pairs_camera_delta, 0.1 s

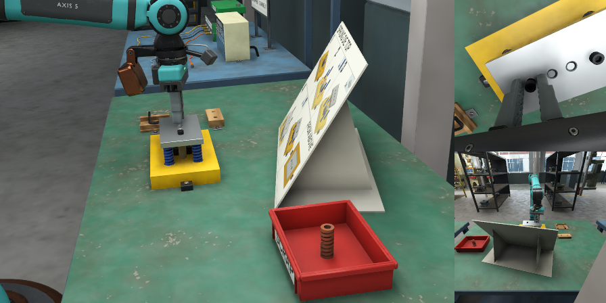R -109 -80 1169, 6 92 39, -6 39 -92, 19. Camera 465, -6 -92 -38

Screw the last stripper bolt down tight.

rotation rx=+0.7 ry=+11.0 rz=+4.7 grip=-19
